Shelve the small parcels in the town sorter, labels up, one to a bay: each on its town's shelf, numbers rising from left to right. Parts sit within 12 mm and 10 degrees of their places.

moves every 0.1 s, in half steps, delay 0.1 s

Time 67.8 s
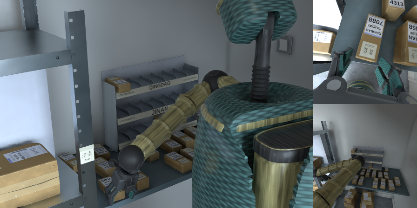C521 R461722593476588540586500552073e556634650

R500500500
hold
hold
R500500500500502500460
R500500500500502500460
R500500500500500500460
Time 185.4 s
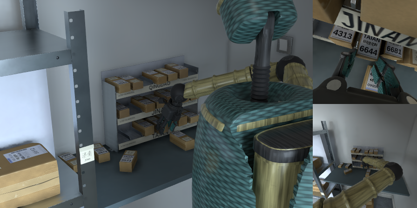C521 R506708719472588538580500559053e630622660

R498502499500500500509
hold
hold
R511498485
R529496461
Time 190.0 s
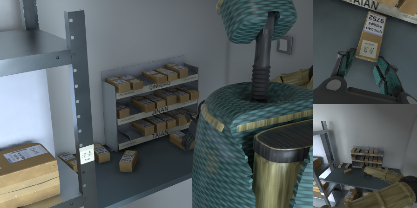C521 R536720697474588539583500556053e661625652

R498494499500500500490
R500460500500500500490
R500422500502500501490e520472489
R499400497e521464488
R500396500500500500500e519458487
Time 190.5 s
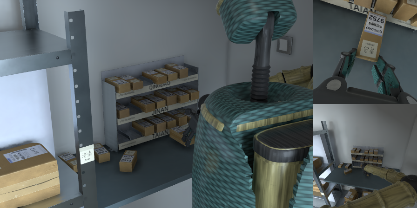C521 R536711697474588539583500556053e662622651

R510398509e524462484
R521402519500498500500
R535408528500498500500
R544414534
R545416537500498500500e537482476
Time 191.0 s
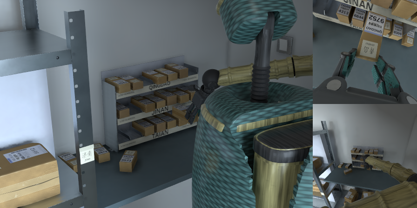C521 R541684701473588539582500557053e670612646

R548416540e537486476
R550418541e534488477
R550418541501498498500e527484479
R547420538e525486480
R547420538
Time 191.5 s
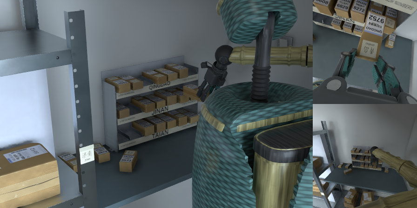C521 R555662712472588538581500559053e679607639

R542428532502500501500
R535438528
R528452523
R520464517500500500500
R510478507
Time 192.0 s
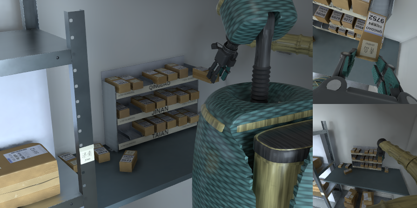C521 R566644720472588538581500559053e684603636

hold
hold
R498500499
R494500505
R475506534e468502524
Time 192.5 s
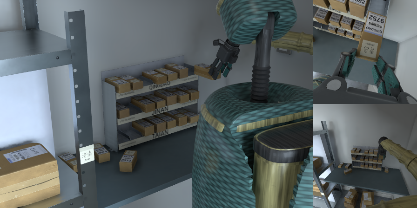C521 R568641721472588538581500559053e684603635

R450514566e437498541
R437516583e418492548
R437510583e417494544
R451504564
R463502545504500501500
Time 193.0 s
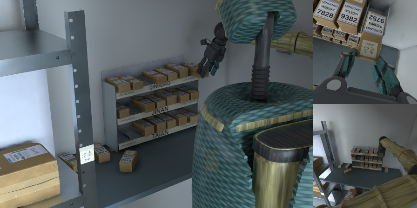C521 R554645740472589537581501559053e667602645

R472502535
R477502528
R484504518
R491504508
R497502501
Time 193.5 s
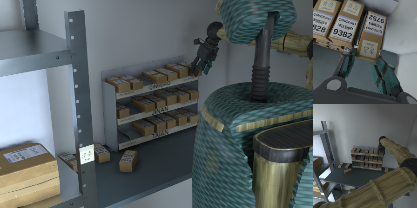C521 R548646748472588538581500559053e656601650

hold
hold
R498502499500500500510
R498502499498500499509
hold
hold
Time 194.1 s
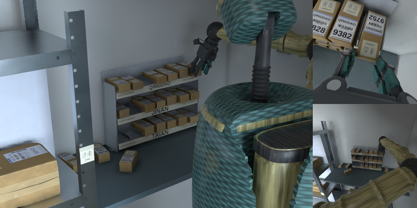C521 R548646748472588538581500559053e656601650

hold
hold
hold
hold
R509496484e519504493
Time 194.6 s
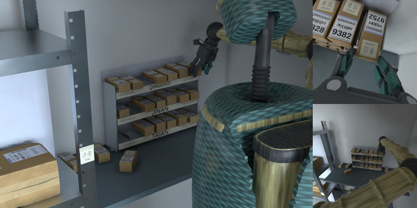C521 R548646749472588538581500559062e656601650

R527496460e548506481
R545496470e553508479
R553496510e533510487
R538502541500500500500
R508508542
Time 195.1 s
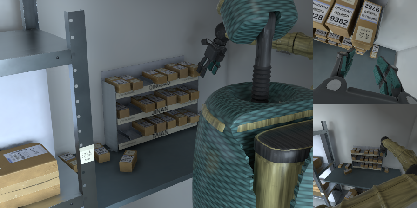C521 R558646746472588538581500559062e664603647

R491506531
R486500517
R489498507
R497498503
hold
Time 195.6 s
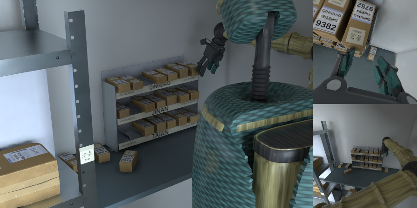C521 R556647753472588538581500559062e660603649

R498498499
hold
hold
hold
R499498497
hold
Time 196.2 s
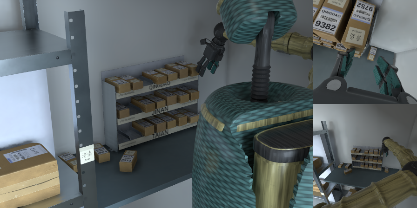C521 R556647753472588538581500559062e660603649

hold
hold
R523490472500500500511
R548492448e566504470
R551530463500502500500e555522479
R538578499e529538494
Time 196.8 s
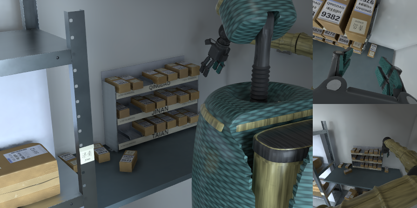C521 R563646746472588539581500559073e667603645

R521606525498502499500
R515608534500504500500
R513598538500504500500e483534516
R508594542500504500500e475540520
R502598549e468540522
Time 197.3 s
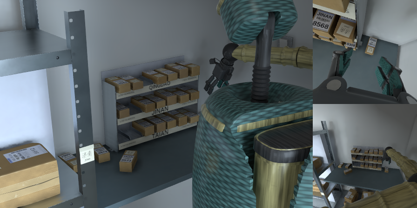C521 R568673754473588538582500557073e669613647

R499596550500504500500e461540524
R498584546e462538520
R498572539503502499500e466534517
R498556533503502499500
R499542525
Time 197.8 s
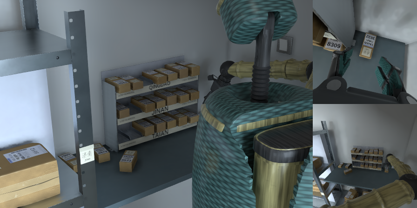C521 R569696766474589539584500555073e658623653

R498522512502502501500
hold
hold
hold
hold
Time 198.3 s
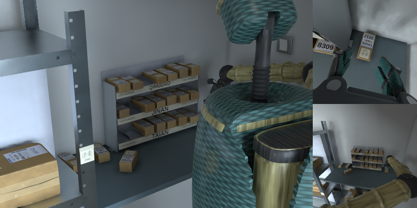C521 R568701769475588540584500554073e655626654

R499540502
R499578504500498500500e488540505
R497584503
R498564499
R499538497
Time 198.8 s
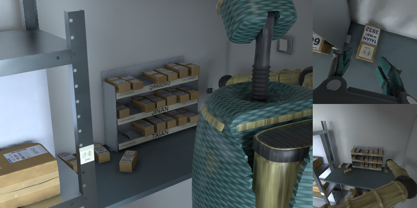C521 R568716771474588539584500554073e653632655

R499522496
R499510497
hold
R500498500
hold
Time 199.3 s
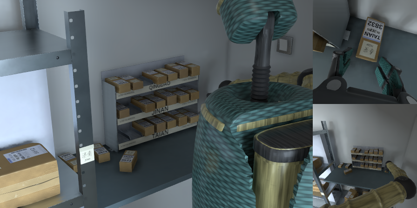C521 R568721770474588539584500554073e652635656

hold
hold
R500500500500500500460
R501498498500500500460
R499498497500500500460
R498498499500500500460
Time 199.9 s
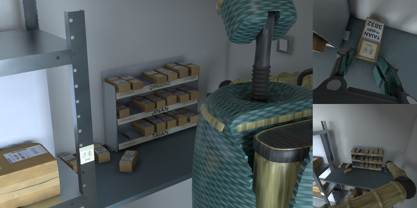C521 R568721770474588539584500554053e652634656

R498498499502500501490
R501498498502500501490
R501476498500500500490
R498438499e509478499
R506416487e528466490
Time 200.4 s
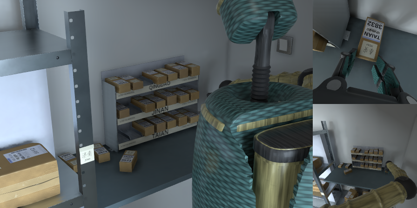C521 R568719770474588540584500554053e652633655

R519420464e553462479
R533442441e575468467
R543470421500498500500e588478458
R549490410e592488453
R548498404498498499500e589496450
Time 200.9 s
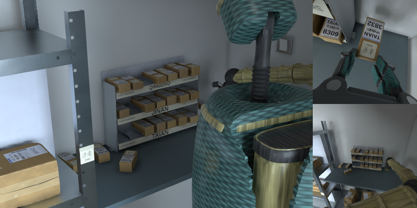C521 R575702758474588541584499554053e668625648

R536500402e580496449
R519502399e569502454
R496502398498498499500
R469504403
R446504412498498499500
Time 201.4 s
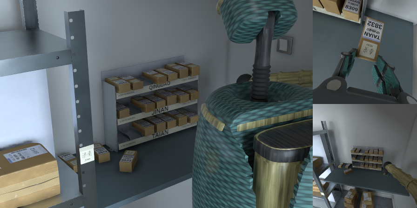C521 R582702732474588540583499555053e689624636

R428502421
R417502428e470500522
R413504437499498502500
R411504443499496502500
R408502446
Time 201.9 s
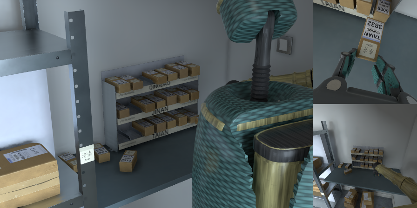C521 R566703712474588539583499556053e684623639

R407500448e436494537
R407500448500498500500e437498535
R409502449e431498535
R407502448e424496535
R408502446500498500500e423496533
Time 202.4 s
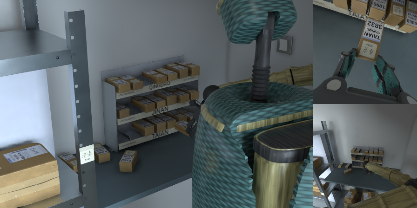C521 R538704697473588539582500558053e666621649

R409500449e422496530
R409500449e416500528
R409502449499498502500e413500525
R414502453e418500521
R425500458e424498516
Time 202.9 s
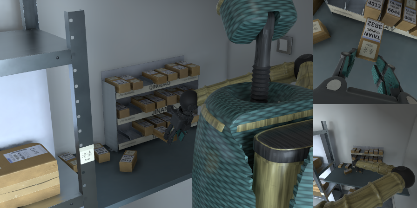C521 R513705682473588538581500559053e644620657

R440502465500498500500e438502512
R452500473e453504509
R468500482
R486498491
hold
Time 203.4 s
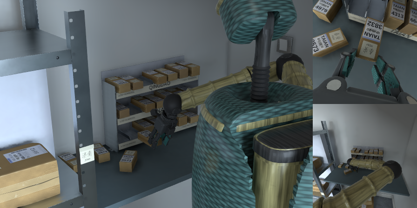C521 R497705674472588537580500559053e628620660

hold
R500500500
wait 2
R500500500
hold
R500500500
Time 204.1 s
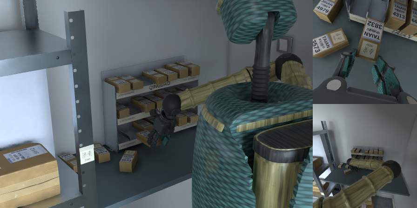C521 R497705674472588537580500560053e628620660

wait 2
R475506534
R450514568e454516507
R439516582e441520507
R442512578e442514505
R450506568e449510503
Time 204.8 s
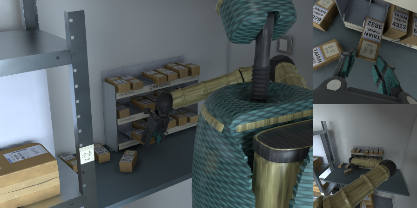C521 R488708686473589537580500559053e619623662

R456506555e458512502
R470508537e468510501
R483508520e481506500
R493504508e494504500
Re500504500
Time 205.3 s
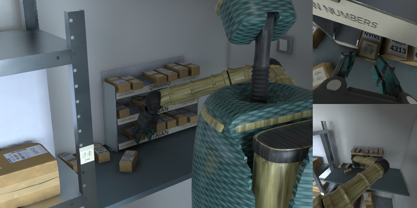C521 R479710699472588537580500559053e609625662

R500502500
hold
R500502500500500500510
R498502499501500498509
hold
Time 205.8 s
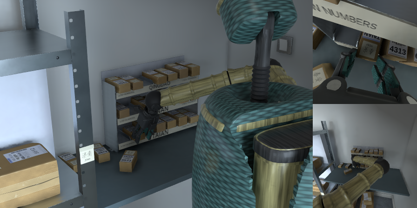C521 R478710699471588538580501559056e609626662

hold
R504498495
R521498473
R530496451
R498496447e500500500
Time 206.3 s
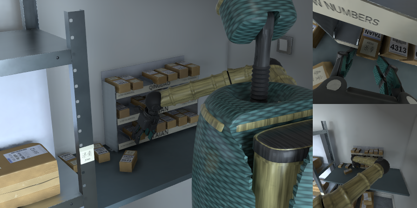C521 R480710697472588538580500559062e610625662

R457500462
R444506493
R456506522500500500500
R475502526
R486500519e485508500
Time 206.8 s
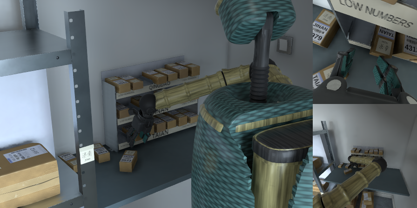C521 R472711692472588538580500559062e603625662

R491500510e494508500
hold
hold
hold
hold
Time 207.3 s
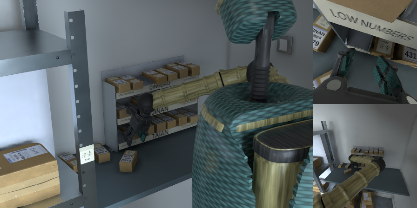C521 R470711694472588538580500559062e601626662

hold
R517484472500500500511
R525470445500502500500e529480501
R496466438500504500500
R456476440500506500500
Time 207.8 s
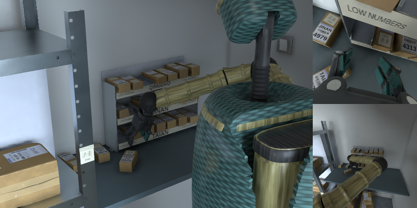C521 R474706687472588538581500559073e604623662

R426484448499508497500e427490492
R417488458499508497500e418500489
R418488462500506500500e416500487
R421488465502506501500e415502484
R428492467500506500500
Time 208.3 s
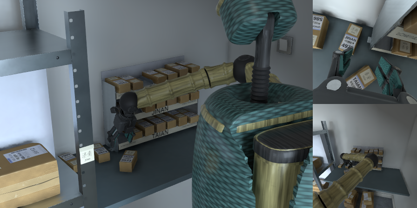C521 R453702674475588540585500553073e586621659

R439494473500504500500
R454494480502504501500
R465494483e466502489
R480496490
R494500498
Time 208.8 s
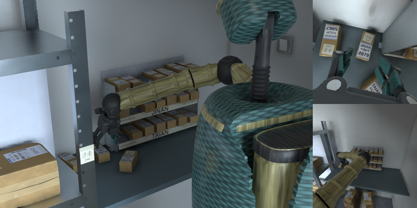C521 R440701668477588541587500550073e570621655

hold
hold
R498542499500502500500
R497584501e490546499
R497588501e490552499
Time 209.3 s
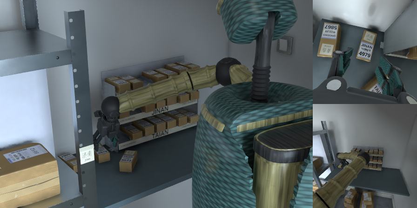C521 R439707668477588541587499549073e568623655

R501564504e494542500
R503540499e499526502
R501524496
R500512500
hold
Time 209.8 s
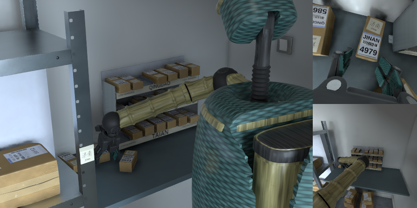C521 R439721668477588541587500549073e566633654

hold
hold
R498500499500502500460
R500500500500502500460
R501500498500500500460
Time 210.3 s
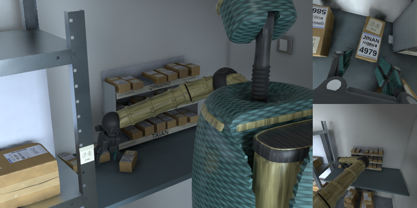C521 R439721669477588541587500549069e566633654

R500498500500500500460
R500500500500500500490
R498500499500500500490
R498492499500500500490
R500458500
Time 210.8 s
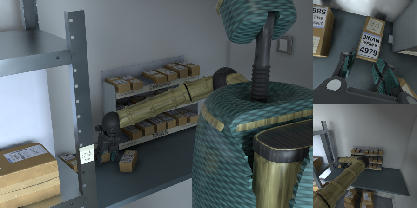C521 R439721668478588541587500549053e566633654

R502418501e513458504
R506396495500498500500e522446505
R514398490500496500500e528440504
R536422471e543452509
R565448451500496500500e565458514
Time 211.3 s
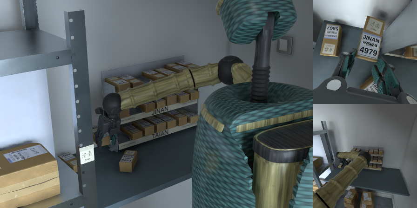C521 R441698667476588541586500550053e570621655

R583468442500494500500e573464514
R589478442e577472513
R593478456499496497500e582480513
R598474476499496497500e595478511
R599466505498496499500e601476506
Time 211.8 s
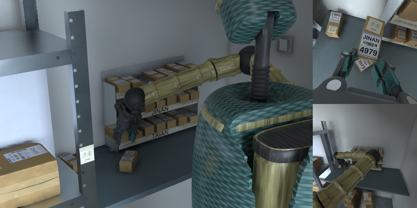C521 R465690653474588540584500554053e590612659

R596460529498496499500e608478502
R587456550498496499500e606480497
R578460560501496498500e596486494
R565462562501496498500
R552468556500496500500
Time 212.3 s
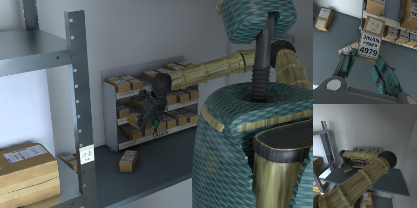C521 R489679664473588538582500558053e619607659

R540474546
R529480534502498501500e535500494
R515490519
hold
hold
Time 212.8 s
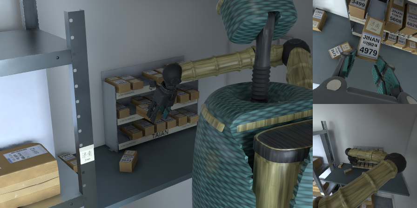C521 R497673674472588538580500559053e632605657

R499498497
hold
hold
R475508532
R450516566e451514510
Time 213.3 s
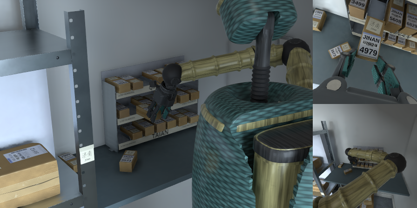C521 R497673675472588538580500559053e632605657

R438518579e442520511
R441512576e443518510
R457506558e456510505
R471504539e470508503
R482504526e482510503
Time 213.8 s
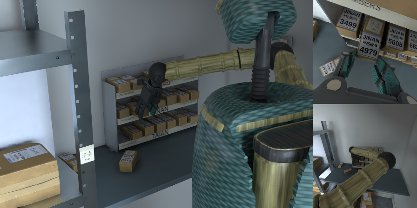C521 R483677693472588537581500559053e617609660

R488504517
R494504506
hold
hold
hold
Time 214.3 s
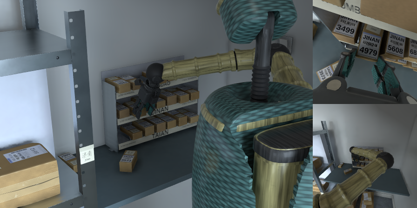C521 R480678696472588538581500559053e614610660

R500500500498500499510
R500500500498500499509
hold
hold
R501498496
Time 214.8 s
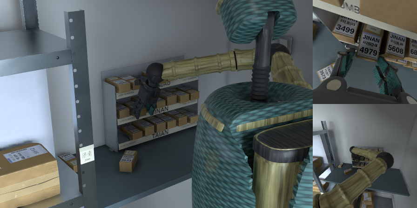C521 R480678696472588538581500559062e614610660

R518498474
R530496451e535490496
R499496449e503496499
R455498463e458498502
R435506501e439502502
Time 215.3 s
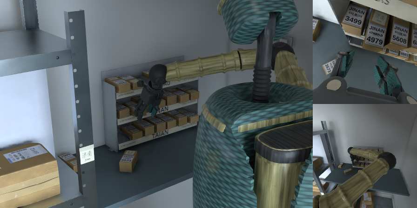C521 R482678687472588538580501559062e617609660

R443506535e445508502
R465504539e462508501
R481500528e481506500
R490500512
hold
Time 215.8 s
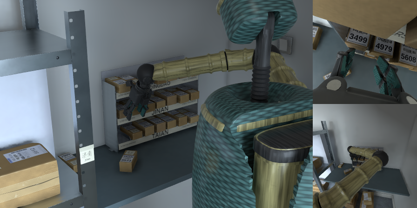C521 R471679694472589537581500559062e605610660

R500498500502500501500
hold
R504498495500500500511
R517486472500502500500
R529476446500508500500e528478496
